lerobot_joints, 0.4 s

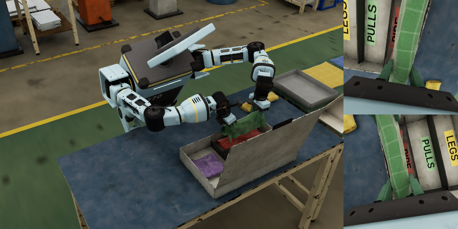R joints 121 -3 -82 75 92 -76 -11, 504 162 123, 1 38 -93, 100 -4 -1, 42. L joints 143 59 -108 102 104 -86 -53, 509 328 123, -1 -8 -100, -100 6 1, 40. Torso joints 343. Base. Camera 1538 -817 1272, -68 42 -61, 53 85 -1
{"right_j1.pos": 120.9, "right_j2.pos": -2.6, "right_j3.pos": -81.8, "right_j4.pos": 75.0, "right_j5.pos": 91.7, "right_j6.pos": -75.9, "right_j7.pos": -10.5, "right_grip.pos": 38, "left_j1.pos": 142.5, "left_j2.pos": 59.3, "left_j3.pos": -108.0, "left_j4.pos": 102.2, "left_j5.pos": 104.1, "left_j6.pos": -85.6, "left_j7.pos": -52.6, "left_grip.pos": 37, "t1.pos": 342.7, "forward.pos": 0.0, "left.pos": 0.0, "turn_left.pos": 0.0}

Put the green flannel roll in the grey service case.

{"right_j1.pos": 120.7, "right_j2.pos": -3.7, "right_j3.pos": -81.3, "right_j4.pos": 68.5, "right_j5.pos": 91.5, "right_j6.pos": -76.2, "right_j7.pos": -15.2, "right_grip.pos": 29, "left_j1.pos": 142.0, "left_j2.pos": 54.2, "left_j3.pos": -109.3, "left_j4.pos": 95.1, "left_j5.pos": 105.3, "left_j6.pos": -84.1, "left_j7.pos": -55.2, "left_grip.pos": 28, "t1.pos": 339.1, "forward.pos": -0.1, "left.pos": -0.2, "turn_left.pos": 0.0}
